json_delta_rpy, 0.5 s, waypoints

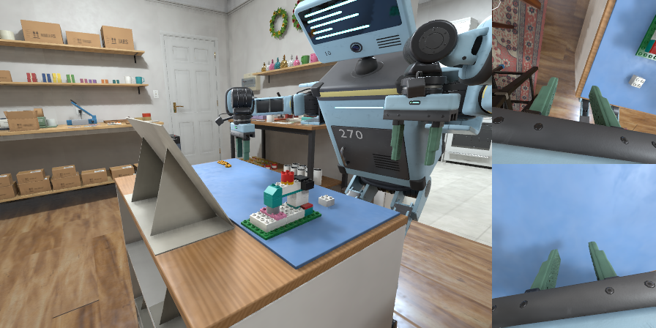R 464 -283 107, 0 0 -100, -19 -98 1, 45. L 452 270 188, 0 0 -100, -3 -100 0, 49. Base. Camera 1020 448 304, -60 -76 -24, -78 62 -2

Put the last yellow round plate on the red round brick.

{"right": {"position": {"x": -61.6, "y": -181.9, "z": -33.2}, "rotation": {"roll": -0.1, "pitch": 0.0, "yaw": -4.9}}, "left": {"position": {"x": 0.2, "y": -0.1, "z": 0.8}}}
